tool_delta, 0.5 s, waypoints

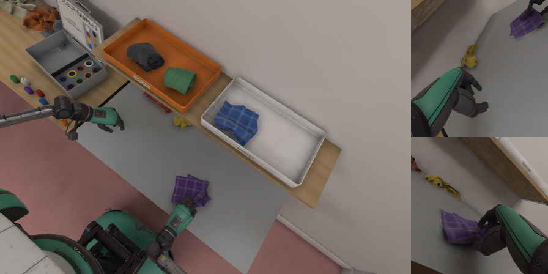R 32 939 112, 37 78 51, 45 -63 63, 19, tips 15 23 124, 15 71 125, 6 43 74, -10 40 66, -22 39 60. L -279 872 396, 10 99 2, -97 10 -20, 17, tips 15 -24 125, 15 -69 126, 6 -44 74, -10 -40 67, -21 -39 60. Base. Camera 978, 10 91 40, 99 -11 0

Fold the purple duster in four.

R493518476529504493501t500500500i500501500m500500500r500500500l500500500 L500500500500500499499t500499499i500499500m500500499r500500500l500500500 B500500500
